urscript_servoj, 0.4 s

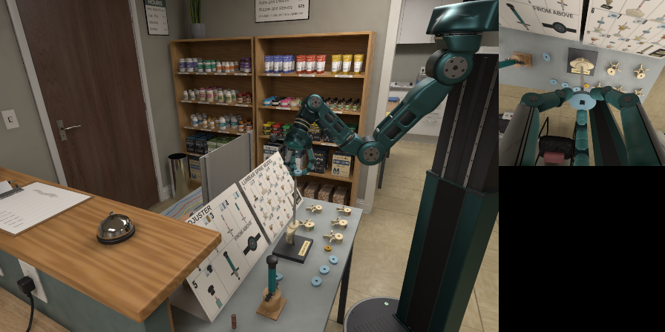R joints 33 28 106 34 -107 142, 484 -191 353, 0 0 -100, -92 -39 0, 33, tips 0 -25 152, 21 12 152, -23 13 152. Torso joints 833. Base. Camera 966 709 780, -29 -88 -37, -95 32 -3
servoj([0.5715, 0.4969, 1.8542, 0.5871, -1.8603, 2.4796])
rq_move(198)
set_thumb([0.000, -0.025, 0.152])
set_index([0.021, 0.012, 0.152])
set_middle([-0.023, 0.013, 0.152])
set_torso([0.833])
set_base([0.000, 0.000, 0.0000])

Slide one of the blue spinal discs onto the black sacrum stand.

servoj([0.5710, 0.4908, 1.8150, 0.5774, -1.8189, 2.4552])
rq_move(224)
set_thumb([0.000, -0.017, 0.149])
set_index([0.011, 0.009, 0.148])
set_middle([-0.012, 0.006, 0.147])
set_base([0.000, 0.000, 0.0003])
